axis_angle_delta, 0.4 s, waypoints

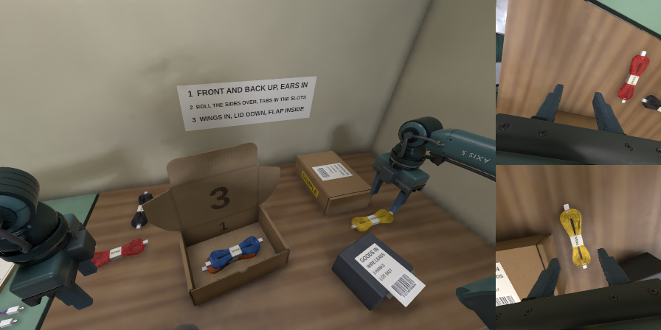R 417 -501 105, -1 0 -100, -100 -5 1, 60. L 346 207 152, 0 -1 -100, 99 16 0, 48. Base. Camera 114 -22 535, 77 -20 -60, -25 -97 0

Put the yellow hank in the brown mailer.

right position: 0.1 -0.2 -3.9; rotation: -0.01 -0.01 1.00 1.4
left position: 0.0 0.0 0.0
base: 0.0 0.0 0.0
